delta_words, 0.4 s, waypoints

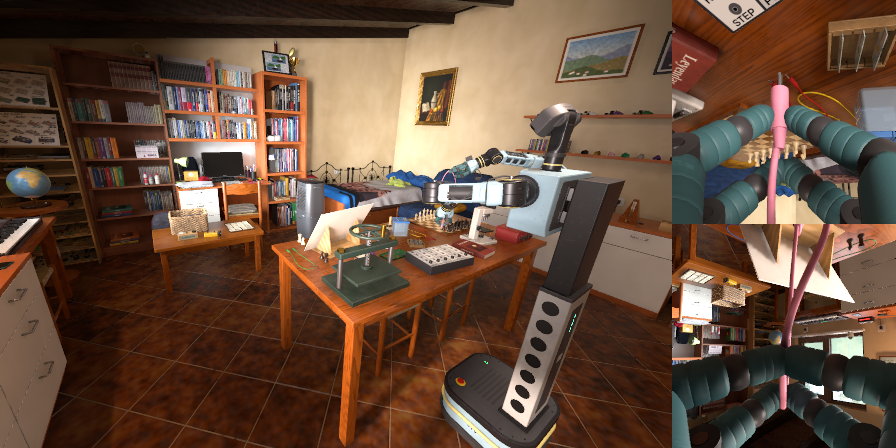R 637 215 1524, -85 49 17, -20 0 -98, 0, tips 19 -4 110, 19 6 109, -19 7 129, -19 -7 129. L 629 485 1529, 15 76 63, -98 3 19, 4, tips 19 7 130, 19 -13 131, -19 -5 130, -19 4 131. Base. Camera 1457, 1 33 95, 100 -4 0

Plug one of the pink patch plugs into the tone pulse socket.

R right 13 down 67 away 3 tipaway 0t500514487i500480478m500496498r500504498 L right 14 down 64 away 3 tipleft 1 close 4t500474483i500539472m500535470r500463469 B500500500
